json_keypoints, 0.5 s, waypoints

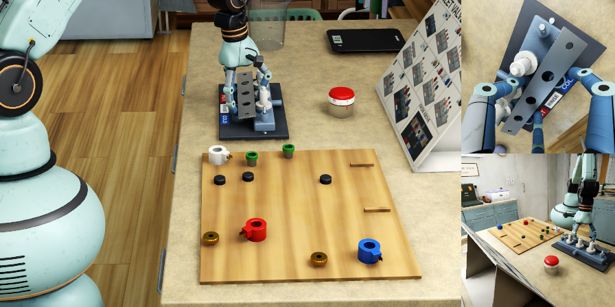R 334 -457 921, 0 -15 -99, 0 99 -15, 90, tips 0 -34 147, 54 31 147, -54 31 146. Base. Camera -1285 -414 1697, 87 0 -50, -1 -100 -2
{"arm": {"points": [333.4, -439.4, 1039.4, 333.6, -512.0, 929.1, 334.0, -403.0, 912.4], "thumb": [0.0, -34.0, 146.9], "index": [54.4, 31.1, 146.5], "middle": [-54.2, 31.3, 146.5]}, "base": [0.0, 0.0, 0.000]}

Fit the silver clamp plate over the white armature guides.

{"arm": {"points": [333.7, -442.6, 1036.9, 333.9, -515.3, 926.6, 334.4, -406.3, 909.9], "thumb": [0.0, -33.4, 146.8], "index": [54.7, 31.2, 146.5], "middle": [-54.1, 31.1, 147.0]}}
